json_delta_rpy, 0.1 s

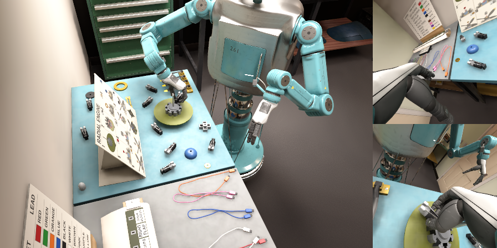R 372 -210 72, -2 0 -100, -12 99 0, 18, tips 15 30 124, 21 63 125, 3 63 125. L 454 195 135, 0 0 -100, -100 0 0, 96, tips 15 12 123, 21 -106 124, 4 -106 125. Base. Camera 1258 310 962, -61 -33 -72, -48 87 2

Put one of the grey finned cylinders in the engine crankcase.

{"right": {"position": {"x": -0.4, "y": 0.6, "z": -0.4}, "rotation": {"roll": -0.2, "pitch": 1.0, "yaw": 0.0}, "grip": 0.04}}
